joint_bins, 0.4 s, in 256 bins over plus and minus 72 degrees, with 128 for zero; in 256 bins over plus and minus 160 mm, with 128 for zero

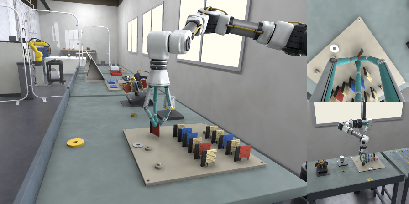R joints 108 32 -118 93 103 -70 -151, 640 -157 904, 0 0 -100, -89 -45 0, 0, tips 0 -6 199, 5 4 199, -4 4 199. Torso joints 342. Base. Camera 809 557 1179, -20 -95 -25, -98 20 4

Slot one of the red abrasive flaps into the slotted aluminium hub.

141 130 130 129 138 118 139 25 128 128 128 127 128 128 128 128 128 129 128 128 128
